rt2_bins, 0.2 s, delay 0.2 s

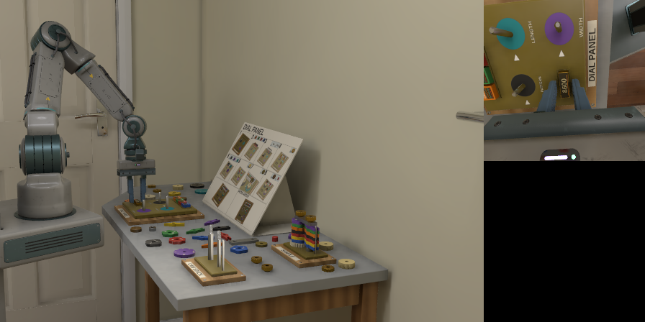R 369 15 44, -4 -10 -99, -94 34 1, 25. Base. Camera -708 -1624 513, 67 72 -18, 74 -68 1

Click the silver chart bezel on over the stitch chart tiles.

0 129 128 147 128 128 128 198 128 128 128
